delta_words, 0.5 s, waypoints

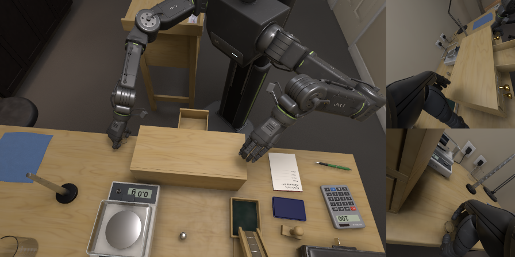R -262 768 382, 0 100 0, -49 0 -87, 20, tips 13 16 91, 14 62 92, 5 36 63, -8 34 55, -18 33 50. L 194 560 276, 0 100 0, 76 0 65, 81, tips 13 10 103, 18 -89 104, 3 -90 105, -11 -90 102, -24 -88 86. Camera 1646, 2 86 50, 100 -2 0

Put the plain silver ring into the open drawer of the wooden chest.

R down 3 away 1 tipaway 0 close 7t501505500i501495500m500500500r500500500l500500500 L right 0 tipaway 0
